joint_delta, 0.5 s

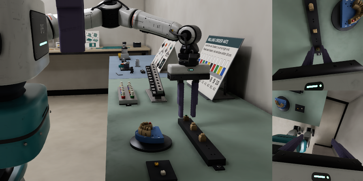R joints 156 68 -102 124 -39 115 -115, 231 -286 323, 0 0 -100, 0 -100 0, 128. L joints 104 25 -117 72 -71 75 -54, 563 179 47, 0 0 -100, -100 8 0, 30. Torso joints 353. Base. Camera 246 -646 336, 17 96 -23, 98 -18 -2

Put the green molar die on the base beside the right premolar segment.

L486498497498492486501500
